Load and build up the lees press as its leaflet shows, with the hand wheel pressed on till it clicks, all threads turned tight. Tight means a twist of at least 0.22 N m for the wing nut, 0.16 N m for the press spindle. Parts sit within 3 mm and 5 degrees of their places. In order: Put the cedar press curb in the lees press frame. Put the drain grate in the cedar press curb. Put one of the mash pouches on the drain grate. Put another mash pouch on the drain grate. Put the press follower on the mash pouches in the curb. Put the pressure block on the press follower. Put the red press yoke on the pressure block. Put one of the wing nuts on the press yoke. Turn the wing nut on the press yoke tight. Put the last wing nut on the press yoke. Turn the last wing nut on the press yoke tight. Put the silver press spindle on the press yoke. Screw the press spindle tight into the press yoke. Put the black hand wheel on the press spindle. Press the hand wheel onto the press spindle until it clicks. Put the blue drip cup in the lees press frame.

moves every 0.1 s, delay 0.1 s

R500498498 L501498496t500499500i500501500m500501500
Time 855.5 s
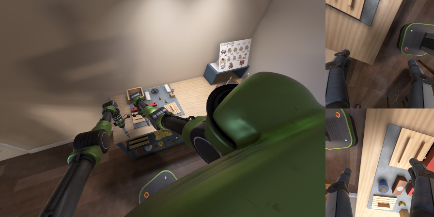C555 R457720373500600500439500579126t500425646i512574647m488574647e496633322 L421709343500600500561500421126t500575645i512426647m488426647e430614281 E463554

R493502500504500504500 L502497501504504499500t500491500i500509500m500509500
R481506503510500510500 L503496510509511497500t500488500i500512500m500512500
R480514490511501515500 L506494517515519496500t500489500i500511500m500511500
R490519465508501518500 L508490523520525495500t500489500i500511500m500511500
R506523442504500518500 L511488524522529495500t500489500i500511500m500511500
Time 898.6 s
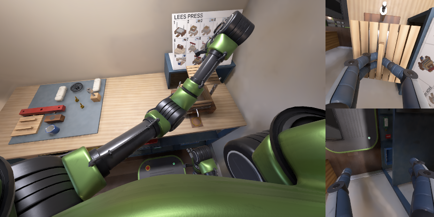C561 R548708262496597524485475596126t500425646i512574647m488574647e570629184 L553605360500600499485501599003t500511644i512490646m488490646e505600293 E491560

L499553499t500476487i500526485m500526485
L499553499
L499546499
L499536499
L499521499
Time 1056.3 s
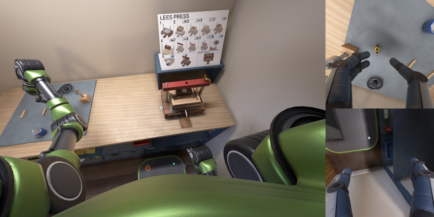C561 R549708262496597524485475596126t500425646i512574647m488574647e571629184 L328650342501600500414501449044t500531645i512470646m488470646e396622289 E491560

L502534500500500501500
L501520500
hold
hold
hold
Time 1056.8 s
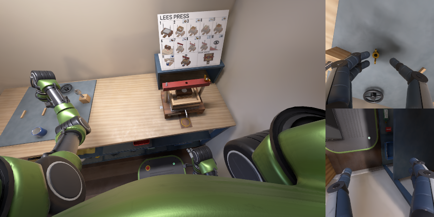C561 R549708262496597524485475596126t500425646i512574647m488574647e571629184 L328664343500600500414500449044t500531645i512470646m488470646e398626287 E491560

hold
hold
L502499500
L503498500
L503498500
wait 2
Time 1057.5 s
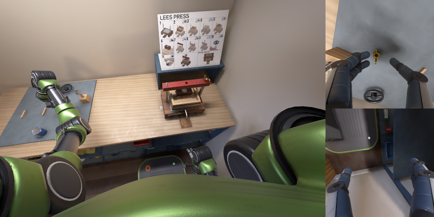C561 R549708262496597524485475596126t500425646i512574647m488574647e571629184 L328664343500600500414500449044t500531645i512470646m488470646e398626287 E491560

hold
L501502502t500495500i500505500m500505500
L501505504
L502508506t500495500
L502510506501499500500t500495500i500504500m500505500
L501514506t500495500i500504500m500505500
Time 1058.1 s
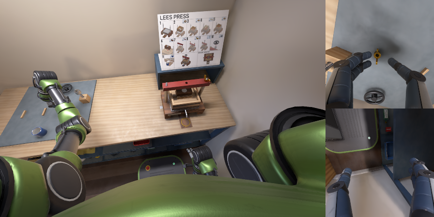C561 R549708262496597524485475596126t500425646i512574647m488574647e571629184 L329666344500600500414500449035t500527645i512474646m488474646e398625288 E491560

L501518505t500497500i500502500m500502500
L501523503t500490497i500508498m500507498
L501524501t500497499i500501500m500502500
L501517500t500493498i500505499m500506499
L501508499500499501500t500505502i500498501m500498501
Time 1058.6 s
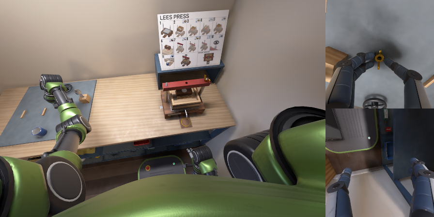C561 R549708262496597524485475596126t500425646i512574647m488574647e571629184 L329675346500600500414501449020t500518644i512481645m488481646e398625288 E491560

hold
Li500498501
hold
Lt500496500i500503500m500504500
Lt500495500i500505500
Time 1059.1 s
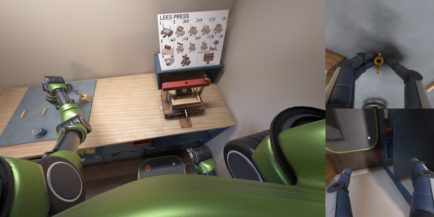C561 R549708262496597524485475596126t500425646i512574647m488574647e571629184 L329677346500600500415500448025t500521646i512479646m488480646e398625288 E491560

Lt500495500m500505500
Lt500495500i500505500m500505500
Lt500494500i500505500m500505500
Lt500499500i500505500m500501500
Lt500495498i500502499m500503499
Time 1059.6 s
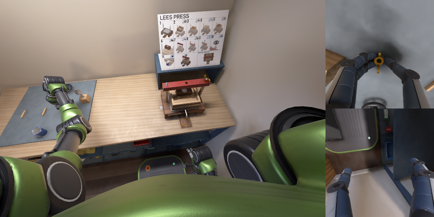C561 R549708262496597524485475596126t500425646i512574647m488574647e571629184 L329677346499600500415500448015t500517646i512485647m488485647e398625288 E491560

Lt500489495i500506497m500507497
Lt500483492i500510495m500511495
Li500512495m500512495
hold
hold
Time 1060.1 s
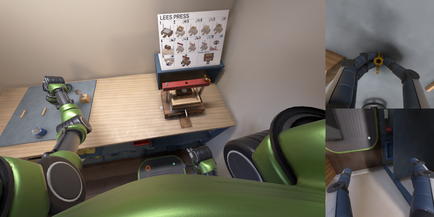C561 R549708262496597524485475596126t500425646i512574647m488574647e571629184 L329677346500600500415500448012t500515645i512485646m488486646e398625288 E491560

R501499499 L501497500
R501495499e500495500 L501494500e500494500
R501489499e500489500 L500488500e500488500
R501482500e500482501 L500481499e500481500
R501477500e500478501 L501475499e500477500
R501471500e500475500 L501469499e500475500
